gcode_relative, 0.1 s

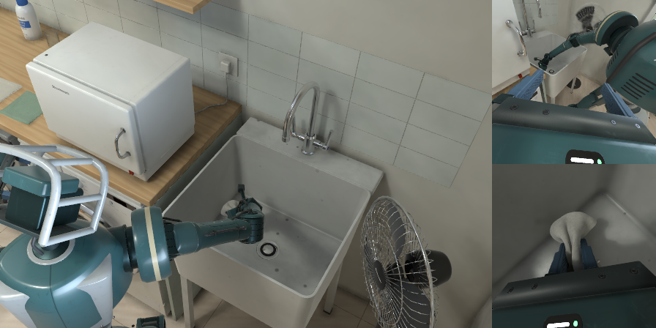R 478 -521 73, 56 15 -82, 26 -96 0, 25. L 318 69 594, -27 -91 -32, -95 30 -4, 110. Camera -669 -254 1613, 66 -18 -73, -24 -97 2

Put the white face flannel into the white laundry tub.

T1 G91 G1 X-0.2 Y-0.3 Z-8.1 A0.0 B0.0 C0.0 S15.9
T2 G91 G1 X-0.1 Y0.1 Z-8.8
